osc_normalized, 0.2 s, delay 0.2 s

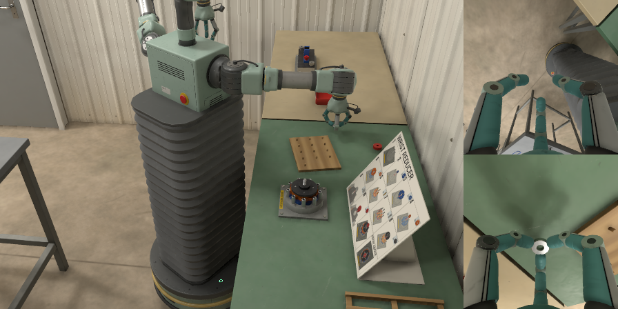R 503 -379 891, 0 0 -100, -88 48 0, 23, tips 0 -21 132, 17 9 132, -17 9 132. L 355 251 1196, 0 0 -100, 22 -97 0, 45, tips 0 31 147, 27 -15 147, -27 -15 147. Base. Camera -998 -1204 1965, 58 57 -59, 68 -73 -4

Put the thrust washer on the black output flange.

[-0.275, -0.097, 0.064, 0.000, 0.000, 0.000, 0.88, 0.000, 0.000, 0.000, 0.000, 0.000, 0.000, 0.000, 0.000, 0.000, 0.000, 0.000, 0.000, 0.000, 0.000, 0.000, 0.36, 0.000, 0.000, 0.000, 0.000, 0.000, 0.000, 0.000, 0.000, 0.000, 0.000, 0.000, 0.000]
